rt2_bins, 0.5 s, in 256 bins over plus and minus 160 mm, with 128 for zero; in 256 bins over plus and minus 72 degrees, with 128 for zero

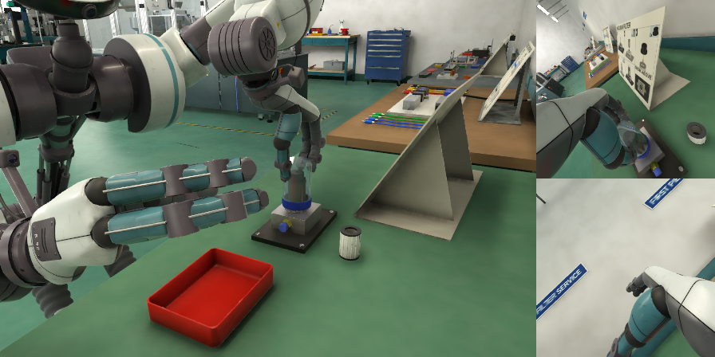R 755 -132 251, 41 91 5, 82 -40 40, 119, tips 21 -13 152, 30 130 154, 6 130 155. L 565 218 130, 0 -1 -100, 8 -100 0, 47, tips 22 -24 153, 34 -92 155, 9 -91 154. Camera 1020 -345 393, -64 68 -37, 73 68 -2

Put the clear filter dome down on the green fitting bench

0 128 128 128 128 128 128 0 128 128 128 128 128 128 128 128 128 129 128 159 128 128 128 186 127 129 129 128 128 128 128 128 128
